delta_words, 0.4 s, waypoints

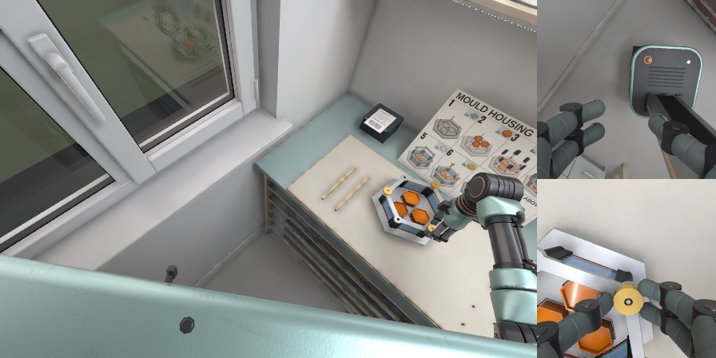R 491 724 267, 0 100 0, -47 0 -88, 22, tips 0 -20 146, 12 18 147, -12 19 147. L -226 719 48, 0 100 0, 99 0 -15, 38, tips 0 28 146, 12 -27 147, -12 -27 147. Base. Camera 826, 0 86 52, 100 0 0

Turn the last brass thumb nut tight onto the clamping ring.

R near 2 cw 30 close 18t500513495i500492497m500491497 L right 0t500500500i500500500m500500500 B500500500
